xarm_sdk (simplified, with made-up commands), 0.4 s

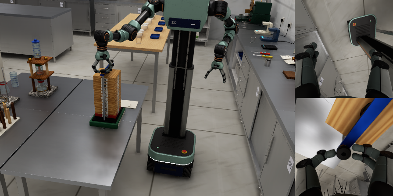R 619 -451 403, 0 0 -100, -65 76 0, 35, tips 0 -27 129, 12 26 130, -12 26 130. L 124 281 251, 0 0 -100, -27 -96 0, 126, tips 0 75 145, 12 -74 147, -12 -74 147. Base. Camera 2212 133 1085, -88 -16 -45, -20 98 4
right.set_servo_cartesian([619.0, -450.6, 402.6, 179.8, 0.1, -139.7])
right.set_gripper_position(238)
right.move_thumb(0.0, -26.7, 129.3)
right.move_index(11.5, 25.7, 130.4)
right.move_middle(-11.5, 25.8, 130.4)
left.set_servo_cartesian([124.3, 281.1, 251.2, -179.9, 0.1, -15.8])
left.set_gripper_position(850)
left.move_thumb(0.0, 75.1, 145.4)
left.move_index(11.5, -74.1, 146.5)
left.move_middle(-11.5, -74.1, 146.5)
base.move(0.0, 0.0, 0.0)

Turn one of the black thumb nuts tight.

right.set_servo_cartesian([618.8, -450.4, 402.7, 180.1, -0.2, -115.5])
right.set_gripper_position(239)
right.move_thumb(0.0, -26.8, 129.1)
right.move_index(11.5, 25.6, 130.5)
right.move_middle(-11.5, 26.0, 130.3)
left.set_servo_cartesian([124.3, 281.2, 251.2, -179.9, 0.1, -15.8])
